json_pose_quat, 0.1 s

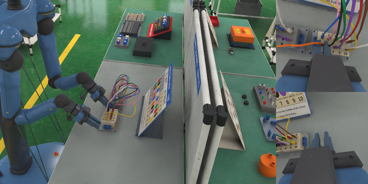R 486 -208 117, 82 0 -58, 0 -100 -1, 15. L 500 14 87, 65 0 -76, 0 -100 0, 9. Base. Camera 775 -1437 1189, -6 83 -56, 99 11 6
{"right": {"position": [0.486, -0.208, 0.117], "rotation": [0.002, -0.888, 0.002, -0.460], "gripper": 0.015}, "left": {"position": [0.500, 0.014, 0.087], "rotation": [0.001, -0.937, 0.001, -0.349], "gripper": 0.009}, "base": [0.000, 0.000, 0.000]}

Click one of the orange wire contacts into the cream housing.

{"left": {"position": [0.499, 0.014, 0.073], "rotation": [0.002, -0.941, 0.001, -0.338], "gripper": 0.004}}
